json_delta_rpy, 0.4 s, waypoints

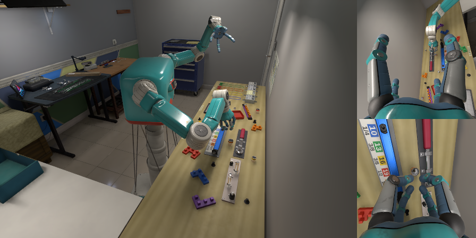R 475 -145 131, 32 10 -94, 40 -92 4, 21, tips 0 -17 123, 17 0 123, 0 17 123, -17 0 123. L 429 178 546, 19 -89 -42, -97 -24 5, 126, tips 0 73 123, 73 0 123, 0 -73 123, -73 0 123. Base. Camera 275 -1084 745, -8 85 -52, 100 9 -2

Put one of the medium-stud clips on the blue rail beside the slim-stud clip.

{"right": {"position": {"x": 12.7, "y": -145.6, "z": -0.7}, "rotation": {"roll": -2.3, "pitch": -9.7, "yaw": -8.3}, "thumb": {"thumb_x": 0.0, "thumb_y": 0.1, "thumb_z": 0.2}, "index": {"index_x": 0.5, "index_y": 0.0, "index_z": 0.4}, "middle": {"middle_x": 0.0, "middle_y": -0.5, "middle_z": 0.1}, "ring": {"ring_x": -0.7, "ring_y": 0.0, "ring_z": 0.8}}, "left": {"position": {"x": -0.3, "y": -0.3, "z": 0.2}}}
